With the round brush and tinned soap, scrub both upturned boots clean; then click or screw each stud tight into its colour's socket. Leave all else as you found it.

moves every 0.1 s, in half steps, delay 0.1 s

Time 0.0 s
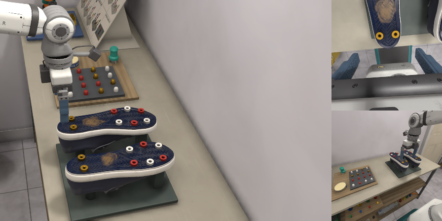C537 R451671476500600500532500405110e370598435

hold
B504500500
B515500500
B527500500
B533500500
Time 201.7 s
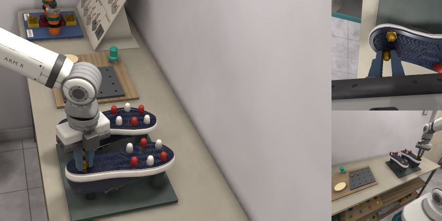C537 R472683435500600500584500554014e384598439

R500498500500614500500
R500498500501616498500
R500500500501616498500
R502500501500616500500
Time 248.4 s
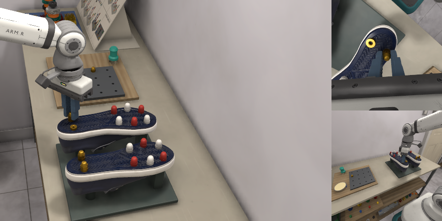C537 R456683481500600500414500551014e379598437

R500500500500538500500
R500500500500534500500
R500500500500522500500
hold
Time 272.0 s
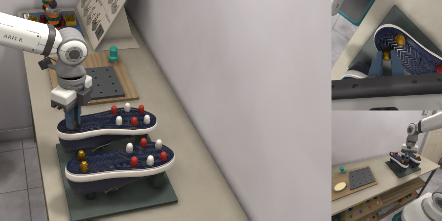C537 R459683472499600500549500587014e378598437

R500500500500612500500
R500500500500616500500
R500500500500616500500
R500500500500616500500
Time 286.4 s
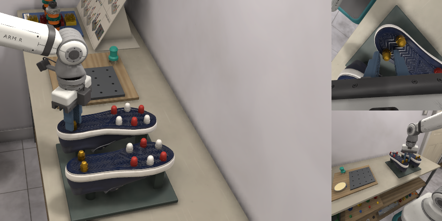C537 R460683472500600500538500592025e378598437

hold
hold
hold
hold
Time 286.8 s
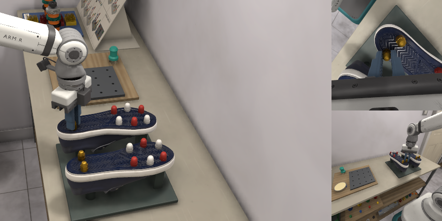C537 R460683472500600500539500592015e378598437

hold
R500500500500524500500
R500500500500566500500
R500500500500602500500
R500500500500616500500
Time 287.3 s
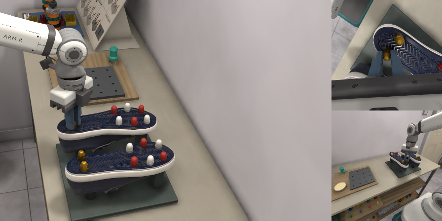C537 R460683472500600500556500583014e378598437

R500500500500618500500
R500500500501616498500
R500500500501616498500
R500500500500616500500
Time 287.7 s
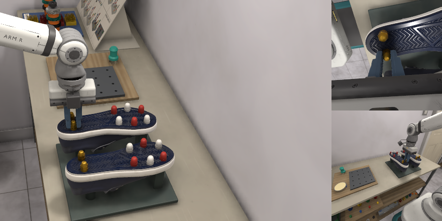C537 R459683472500600500599500516014e378598437

R500500500500618500500
R500500500501618498500
R500500500501618498500
R502500501500618500500
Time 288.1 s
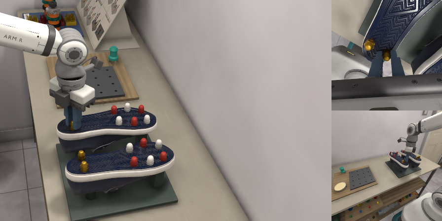C537 R459683472500600500579500439014e378598437

R502500501500616500500
R502500501501616498500
R502500501501618498500
R502500501501618498500
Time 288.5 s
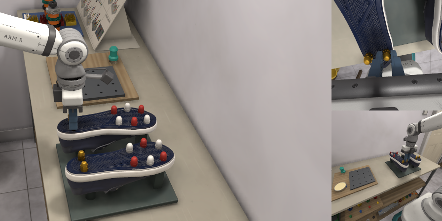C537 R459683472499600500510500401014e378598437

R500500500501618498500
R500500500501616498500
R500500500500602500500
R500500500500574500500
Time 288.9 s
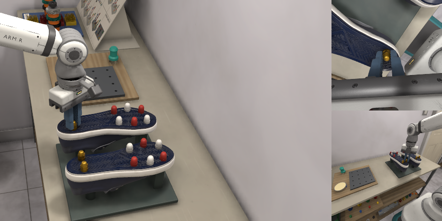C537 R459683472500600500434500425014e378598437

R500500500500550500500
R500500500501538498500
R500500500500536500500
R500500500500534500500
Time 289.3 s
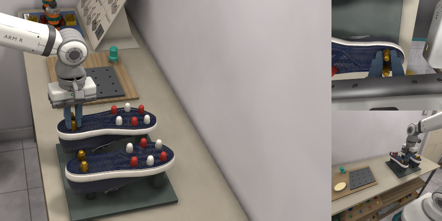C537 R459683472500600500409500458014e378598437

R500500500500528500500
R500500500500520500500
R500500500500494500500
hold
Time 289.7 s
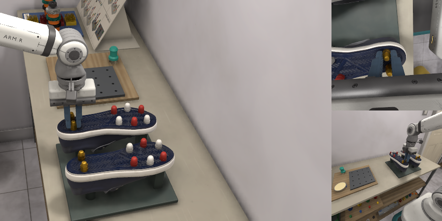C537 R459683472500600500403500475015e378598437

hold
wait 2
R500500500500500500513
hold
hold
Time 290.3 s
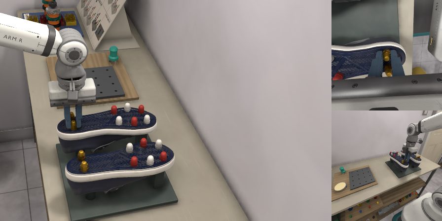C537 R459683472500600500405500470014e378598437

hold
hold
hold
R500492500
R500474500
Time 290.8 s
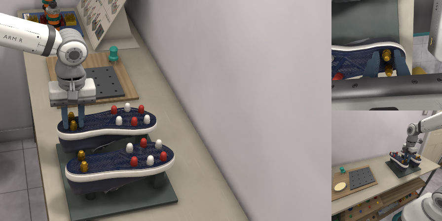C537 R459683472500600500405500470027e378598437

R498452499
R493432496
R487422496
R481424493
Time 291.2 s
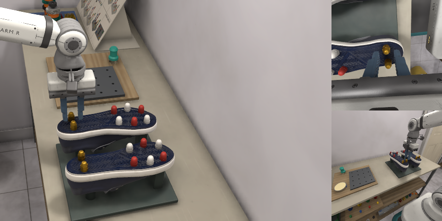C537 R459675472500600500405500470027e376598436

R478438494
R483458494
R490474497
hold
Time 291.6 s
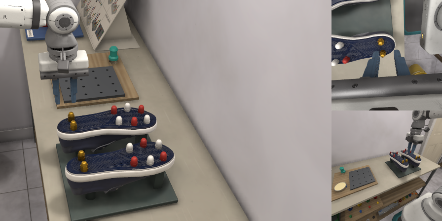C537 R455662471500600500405500470027e370599434

hold
hold
hold
hold
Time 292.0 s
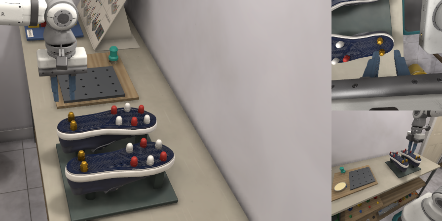C537 R455661471500600500405500470027e370599434

hold
hold
hold
hold
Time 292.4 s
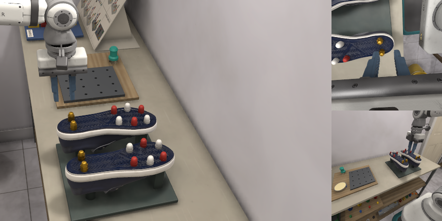C537 R455661471500600500405500470027e370599434

hold
hold
hold
hold
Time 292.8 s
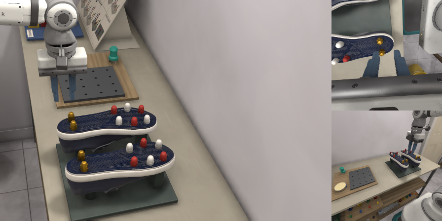C537 R455661471500600500405500470027e370599434

done
